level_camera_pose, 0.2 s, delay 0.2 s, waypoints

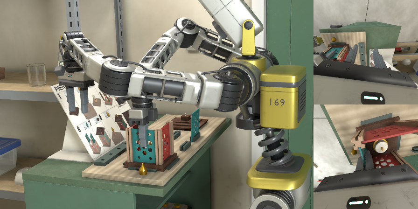R -60 488 1566, 0 100 0, 37 0 93, 3. L -261 365 1561, 0 100 0, -80 0 60, 45. Base. Camera 1440, -1 23 97, 100 4 0
R485622642500600500537500593003 L435591640500600500420500560045 B500500500

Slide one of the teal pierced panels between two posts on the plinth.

R485622642500600500537500593019
